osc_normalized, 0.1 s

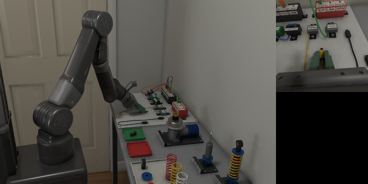R 529 231 843, 76 -7 -65, -9 -100 0, 13. Base. Camera 67 -1015 1503, 30 87 -39, 95 -32 2

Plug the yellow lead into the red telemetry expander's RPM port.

[-0.001, -0.005, 0.092, 0.000, 0.000, 0.000, 1.00, 0.000, 0.000, 0.000]
